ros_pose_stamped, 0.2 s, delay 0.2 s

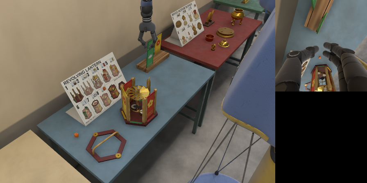R 854 -271 259, -7 -2 -100, -92 -39 7, 12, tips 0 -18 176, 15 16 178, -15 16 178. Base. Camera -2 899 1078, 48 -59 -65, -78 -63 0
pose: {position: {x: 0.8539, y: -0.2709, z: 0.2592}, orientation: {x: 0.833, y: -0.552, z: -0.024, w: 0.027}}
gripper: {position: 0.0119}
thumb: {thumb_x: 0.0000, thumb_y: -0.0182, thumb_z: 0.1765}
index: {index_x: 0.0152, index_y: 0.0164, index_z: 0.1779}
middle: {middle_x: -0.0152, middle_y: 0.0161, middle_z: 0.1775}
base: {forward: 0.0000, left: 0.0000, turn_left: 0.000}

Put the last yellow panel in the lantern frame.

pose: {position: {x: 0.8886, y: -0.3689, z: 0.2582}, orientation: {x: 0.792, y: -0.610, z: -0.022, w: 0.026}}
gripper: {position: 0.0129}
index: {index_x: 0.0152, index_y: 0.0174, index_z: 0.1779}
middle: {middle_x: -0.0152, middle_y: 0.0162, middle_z: 0.1776}
base: {forward: -0.0001, left: 0.0000, turn_left: 0.000}
